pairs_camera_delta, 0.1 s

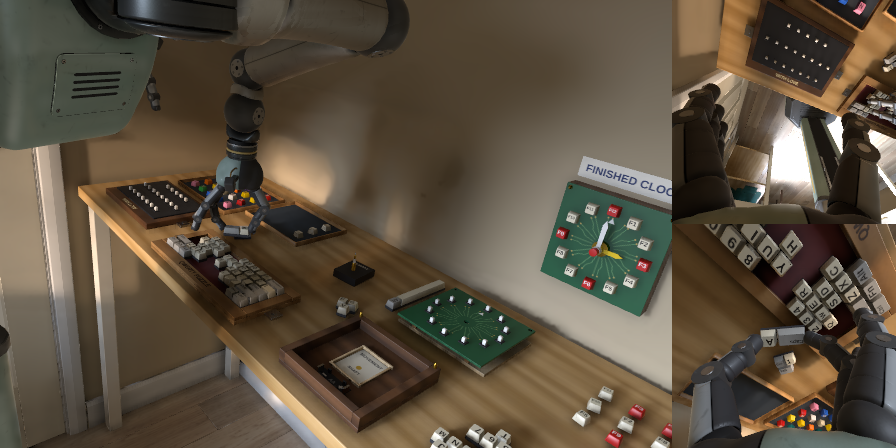R -206 1 1047, -14 91 39, -99 -12 -7, 43, tips 0 -32 144, 23 79 145, 0 29 146, -23 87 142. L -460 -285 1137, -12 91 39, 86 28 -41, 126, tips 0 76 145, 23 -74 147, 0 -74 147, -23 -74 147. Base. Camera 1317, 12 -91 -39

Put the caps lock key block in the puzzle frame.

R: position x=-26 y=-2 z=-2 rotation rx=-1.3 ry=+13.7 rz=+5.5 grip=-15 thumb thumb_x=+0 thumb_y=+8 thumb_z=-2 index index_x=+0 index_y=+0 index_z=+0 middle middle_x=+0 middle_y=-13 middle_z=-3 ring ring_x=+0 ring_y=+2 ring_z=-2 | L: position x=+0 y=+0 z=+0 rotation rx=+0.0 ry=-0.1 rz=+0.1 | base forward=+0 left=+0 turn_left=+0.0
